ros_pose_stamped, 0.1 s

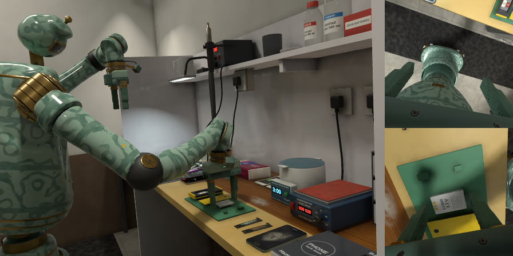R 552 -317 783, 0 1 -100, -100 6 0, 66. L 347 -6 1093, 0 0 -100, 0 -100 0, 110. Camera 49 -1081 1103, 47 88 -10, 87 -48 -8
right_pose: {position: {x: 0.5516, y: -0.3167, z: 0.7826}, orientation: {x: -0.685, y: 0.728, z: 0.002, w: 0.003}}
right_gripper: {position: 0.0656}
left_pose: {position: {x: 0.3470, y: -0.0056, z: 1.0930}, orientation: {x: -1.000, y: 0.000, z: -0.001, w: 0.000}}
left_gripper: {position: 0.1100}

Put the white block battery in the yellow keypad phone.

right_pose: {position: {x: 0.5517, y: -0.3168, z: 0.7788}, orientation: {x: -0.685, y: 0.728, z: 0.002, w: 0.003}}
left_pose: {position: {x: 0.3471, y: -0.0055, z: 1.0930}, orientation: {x: -1.000, y: 0.000, z: -0.001, w: 0.000}}
